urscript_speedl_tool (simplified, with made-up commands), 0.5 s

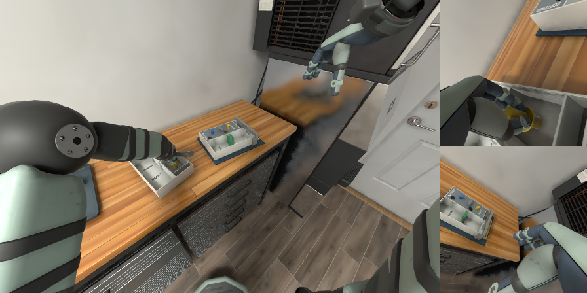R 228 122 345, -1 100 0, -14 0 99, 81, tips 13 -10 103, 18 89 104, 3 90 105, -11 90 102. L -204 495 438, -2 100 5, 30 5 -95, 7, tips 13 -27 104, 18 -46 105, 3 -48 105, -11 -42 102. Base. Head -8 43. Camera 1579, 0 68 73, 100 0 0

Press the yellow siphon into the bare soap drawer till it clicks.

right: speedl(in_tool([0.001, 0.000, 0.000, 0.00, 0.00, 0.00]), a=5)
right: rq_move(0)
right: set_thumb([0.000, 0.000, 0.000])
right: set_index([0.000, 0.000, 0.000])
right: set_middle([0.000, 0.000, 0.000])
right: set_ring([0.000, 0.000, 0.000])
left: speedl(in_tool([-0.003, 0.005, -0.014, 0.00, 0.00, 0.00]), a=5)
left: rq_move(255)
left: set_thumb([0.000, 0.000, 0.000])
left: set_index([0.000, 0.000, 0.000])
left: set_middle([0.000, 0.000, 0.000])
left: set_ring([0.000, 0.000, 0.000])
set_base([0.000, 0.000, 0.000])
set_head([0.00, 0.00])
